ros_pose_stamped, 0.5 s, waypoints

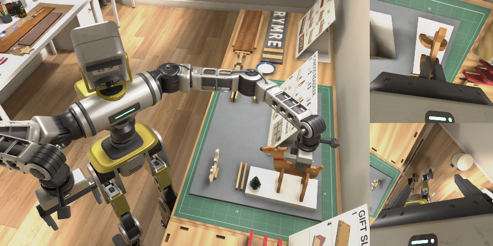R 374 -277 400, 0 0 -100, 0 -100 0, 110. L 541 425 176, 0 0 -100, 60 -80 0, 9. Base. Camera 907 -258 1141, -59 37 -72, 58 81 -7
right_pose: {position: {x: 0.3743, y: -0.2771, z: 0.4001}, orientation: {x: -1.000, y: 0.000, z: 0.000, w: 0.000}}
right_gripper: {position: 0.1100}
left_pose: {position: {x: 0.5406, y: 0.4245, z: 0.1760}, orientation: {x: 0.950, y: 0.314, z: 0.000, w: 0.000}}
left_gripper: {position: 0.0095}
base: {forward: 0.0000, left: 0.0000, turn_left: 0.000}

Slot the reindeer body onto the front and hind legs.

right_pose: {position: {x: 0.3733, y: -0.2778, z: 0.4006}, orientation: {x: -1.000, y: 0.000, z: 0.000, w: 0.000}}
left_pose: {position: {x: 0.5406, y: 0.4246, z: 0.1621}, orientation: {x: 0.948, y: 0.318, z: 0.003, w: -0.001}}
left_gripper: {position: 0.0000}
base: {forward: -0.0004, left: 0.0000, turn_left: 0.000}
